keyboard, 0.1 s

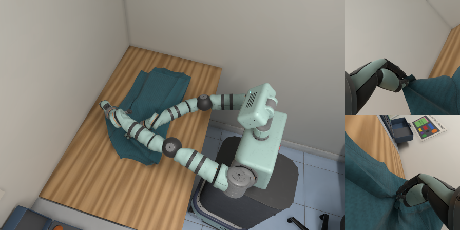R -188 1218 654, -44 88 17, -82 -31 -49, 0, tips 13 37 103, 19 46 105, 4 43 103. L -310 1062 738, -32 88 34, 61 47 -64, 0, tips 14 -37 102, 17 -48 105, 3 -45 104. Base. Camera 2061, 4 83 55, 100 -5 0

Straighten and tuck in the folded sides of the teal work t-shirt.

-
